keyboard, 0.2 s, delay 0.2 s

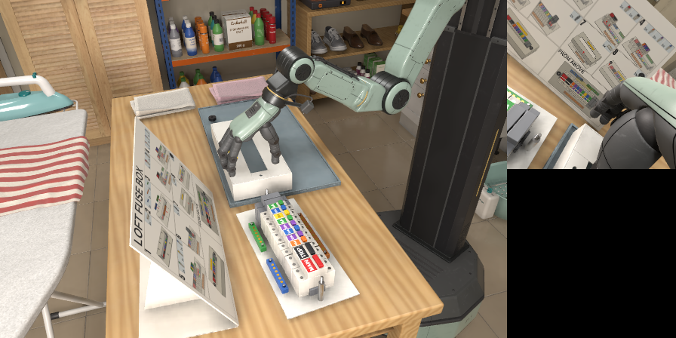R -31 622 881, 2 100 2, -95 3 -30, 97, tips 19 0 149, 27 116 150, 5 117 150, -16 117 145. Base. Camera 735, -3 59 81, 100 5 0

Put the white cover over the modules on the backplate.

> a18 w37 e1 l1 x21 thumb 0 3 0 middle 0 -1 0 ring 0 -1 0
